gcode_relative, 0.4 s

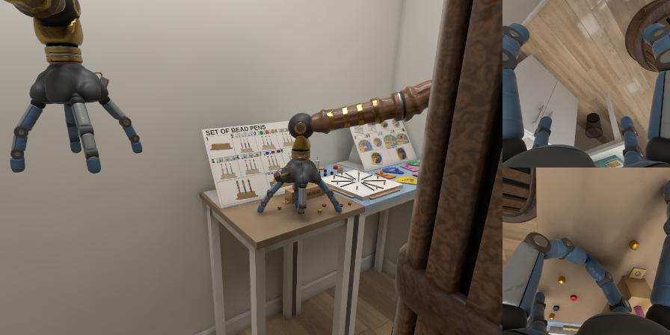R 488 -10 812, 0 0 -100, 91 -42 0, 7, tips 0 -14 162, 130 0 170, 1 13 163, -130 0 170. L 420 572 1090, 0 0 -100, 26 -97 0, 195, tips 0 110 179, 110 0 179, 0 -110 179, -110 0 179. Base. Camera -261 470 1225, 89 -37 -28, -39 -92 -2

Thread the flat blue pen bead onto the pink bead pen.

T1 G91 G1 X0.4 Y-0.4 Z67.8 A0.1 B-0.2 C0.5 S0.0
T1 M100 (index) -2.1 0.0 1.7
